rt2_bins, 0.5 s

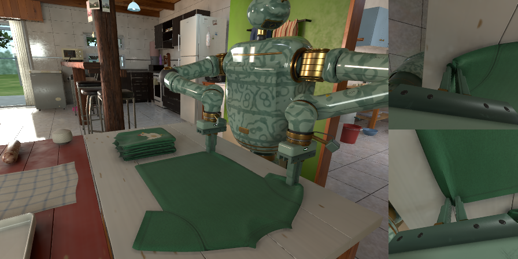R 361 19 15, 0 0 -100, 100 -9 0, 11. L 308 341 15, 0 1 -100, 100 -7 0, 11. Base. Camera 876 643 338, -55 -79 -29, -82 57 2

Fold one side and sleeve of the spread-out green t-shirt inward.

0 131 128 128 128 128 128 251 132 128 128 128 129 128 250 128 128 128
